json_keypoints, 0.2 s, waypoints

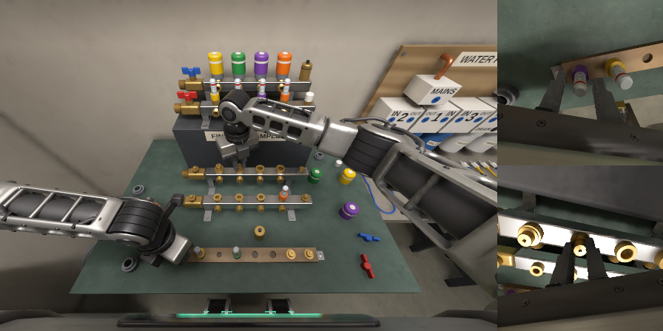R 463 30 919, 1 0 -100, 43 -90 0, 16. L 221 182 854, 1 0 -100, -42 -91 -1, 37. Base. Head 0 50. Camera 116 0 1331, 64 0 -77, 0 -100 0
{"right": {"points": [462.3, 30.0, 1038.9, 455.5, 46.3, 918.9, 470.9, 13.8, 919.0]}, "left": {"points": [220.5, 181.7, 973.9, 209.0, 156.2, 853.7, 233.2, 208.1, 854.0]}, "base": [0.0, 0.0, 0.000], "head": [0.000, 0.874]}

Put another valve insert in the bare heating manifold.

{"right": {"points": [462.9, 30.4, 1038.4, 458.9, 39.1, 918.4, 467.6, 20.8, 918.5]}, "left": {"points": [222.3, 182.3, 955.5, 210.1, 155.9, 835.6, 234.1, 208.0, 835.3]}, "base": [-0.4, 0.0, 0.000], "head": [-0.001, 0.871]}
